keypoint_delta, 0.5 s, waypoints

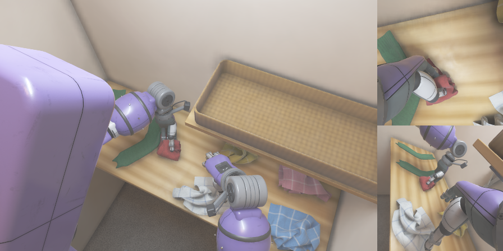R 36 785 258, 0 100 0, -40 0 92, 96, tips 15 -12 123, 21 106 124, 4 107 125, -13 107 122. L -108 916 425, 0 62 -79, 0 -79 -62, 4, tips 18 -40 123, 22 -60 126, 3 -58 125, -13 -53 122. Base. Camera 1748, -4 87 49, 100 5 0

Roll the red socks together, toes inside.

R500500500t500500500i500500500m500500500r500500500 L500496497500491492501509506t496509501i499500499m501498500r500492500 B500500500
